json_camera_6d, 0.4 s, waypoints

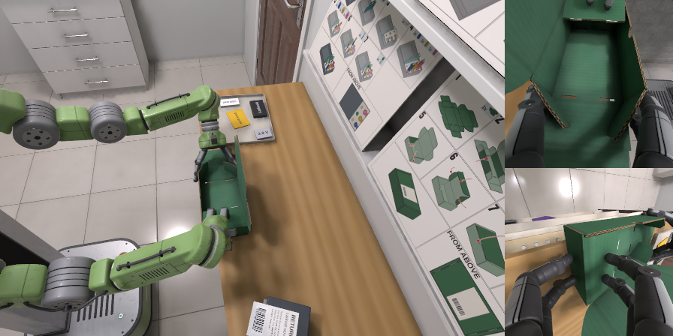R -88 173 858, 5 4 100, -12 -99 5, 46, tips 18 -31 146, 18 31 146, -18 28 146, -18 -27 146. L -120 20 1013, 13 98 17, -97 16 -16, 126, tips 18 75 147, 18 -79 146, -18 -66 146, -18 62 146. Base. Camera 862, 4 -59 -81
{"right": {"position": [-0.088, 0.173, 0.858], "rotation": [-0.991, 0.126, 0.043, -0.124, -0.991, 0.050], "gripper": 0.046, "thumb": [0.018, -0.031, 0.146], "index": [0.018, 0.031, 0.146], "middle": [-0.018, 0.028, 0.146], "ring": [-0.018, -0.027, 0.146]}, "left": {"position": [-0.120, 0.020, 1.013], "rotation": [0.182, 0.142, -0.973, -0.974, 0.160, -0.159], "gripper": 0.126, "thumb": [0.018, 0.075, 0.147], "index": [0.018, -0.079, 0.146], "middle": [-0.018, -0.066, 0.146], "ring": [-0.018, 0.062, 0.146]}, "base": [0.000, 0.000, 0.000]}

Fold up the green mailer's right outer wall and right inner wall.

{"right": {"position": [-0.089, 0.174, 0.860], "rotation": [-0.991, 0.131, 0.043, -0.127, -0.989, 0.077], "gripper": 0.043, "thumb": [0.018, -0.031, 0.146], "index": [0.018, 0.028, 0.146], "middle": [-0.018, 0.027, 0.146], "ring": [-0.018, -0.027, 0.146]}, "left": {"position": [-0.121, 0.023, 1.016], "rotation": [0.180, 0.142, -0.973, -0.975, 0.159, -0.157], "gripper": 0.126, "thumb": [0.020, 0.085, 0.141], "index": [0.018, -0.075, 0.147], "middle": [-0.018, -0.065, 0.146], "ring": [-0.018, 0.055, 0.147]}, "base": [0.000, 0.000, 0.000]}
